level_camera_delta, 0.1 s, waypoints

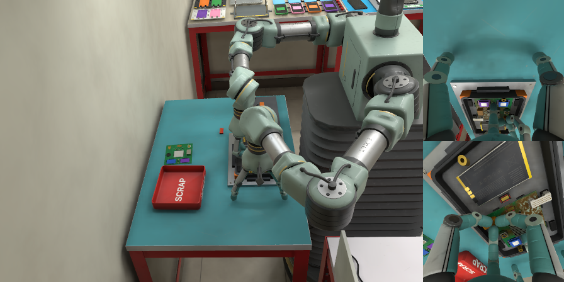R 40 801 945, 0 100 0, 44 0 -90, 7, tips 0 -11 132, 10 6 132, -11 6 132. L 67 800 795, -1 100 6, -90 2 -44, 142, tips 0 82 147, 71 -41 147, -71 -41 146. Base. Camera 825, -5 62 78, 100 9 0

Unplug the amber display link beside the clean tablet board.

R499490501500498500493t500505497i492496495m508495495 L501510497493499499492t500501500i500500500m525515507 B500500500
